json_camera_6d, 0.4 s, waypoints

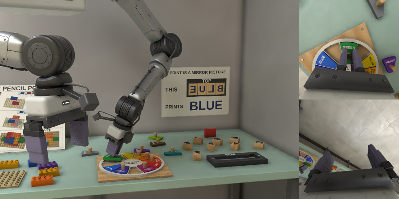R -168 90 607, 7 98 17, -50 18 -85, 94. L -133 185 1173, -34 89 30, 43 -13 89, 14. Base. Camera 413, -1 -99 -15
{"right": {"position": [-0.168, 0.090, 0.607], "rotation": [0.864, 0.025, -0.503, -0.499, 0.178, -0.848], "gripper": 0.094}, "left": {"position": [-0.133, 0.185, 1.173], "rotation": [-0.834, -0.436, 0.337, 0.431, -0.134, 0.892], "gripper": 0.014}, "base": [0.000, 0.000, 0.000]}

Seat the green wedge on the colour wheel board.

{"right": {"position": [-0.168, 0.090, 0.607], "rotation": [0.864, 0.025, -0.503, -0.499, 0.178, -0.848], "gripper": 0.094}, "left": {"position": [-0.134, 0.193, 1.174], "rotation": [-0.834, -0.436, 0.337, 0.431, -0.134, 0.892], "gripper": 0.000}, "base": [0.000, 0.000, 0.000]}
